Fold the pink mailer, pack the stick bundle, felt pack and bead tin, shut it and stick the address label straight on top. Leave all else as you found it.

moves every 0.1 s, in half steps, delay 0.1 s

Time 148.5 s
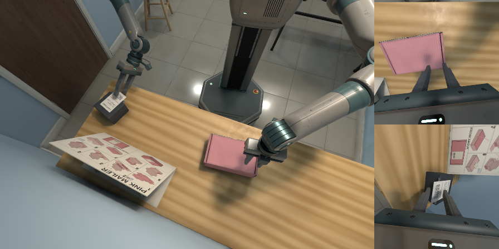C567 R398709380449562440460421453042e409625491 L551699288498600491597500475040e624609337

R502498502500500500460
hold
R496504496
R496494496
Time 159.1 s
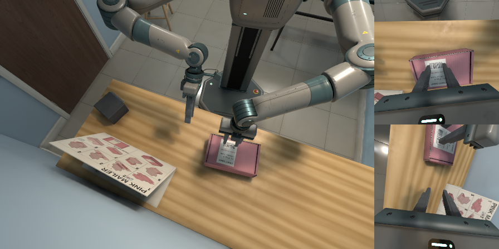C567 R487687334486585449478447418040e425616412 L534703312499600495596500474040e613609338

L607436481
L613444479e600468501
L613446477e600466507
L613446479e598470511
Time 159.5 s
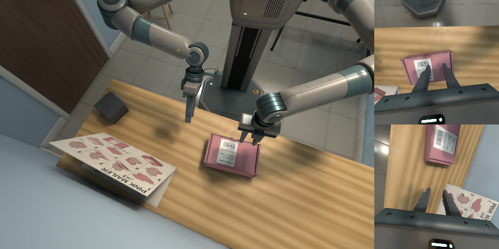C567 R488687334486585449478447418040e425616412 L550692309498600494596500474040e629601338

L613446479e598474515
L615448479e596480517
L609450479e588482518
L578466486e560490514
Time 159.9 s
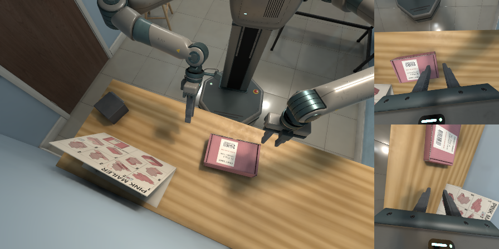C567 R488687334486585449478447418040e425616412 L569683305498600494596500474040e647595340

L540480493
L512492500
hold
hold
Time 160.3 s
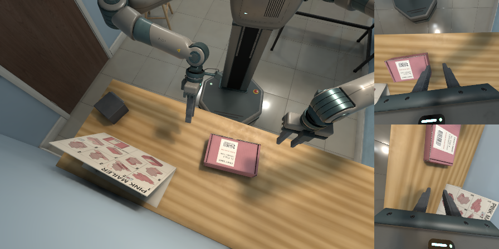C567 R488687334486585449478447418040e425616412 L579679303498600495596500474040e655593342

hold
hold
hold
hold
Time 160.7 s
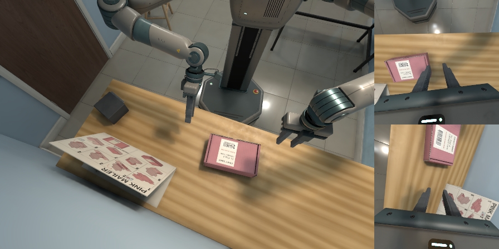C567 R488687334486585449478447418040e425616412 L578678303499600495596500474040e655593342

hold
hold
hold
hold
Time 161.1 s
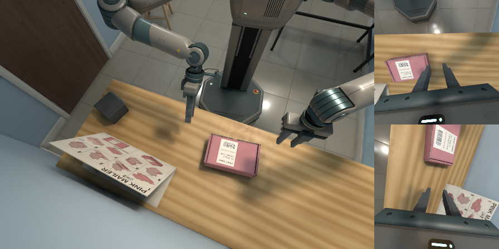C567 R488687334486585449478447418040e425616412 L578678303499600495596500474040e655593342

hold
hold
hold
hold
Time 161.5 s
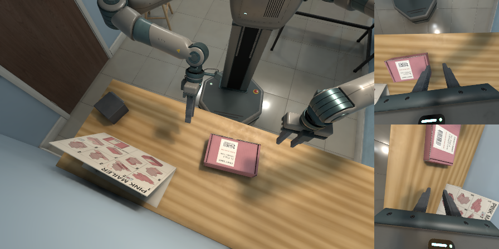C567 R488687334486585449478447418040e425616412 L578678303499600495596500474040e655593342

done
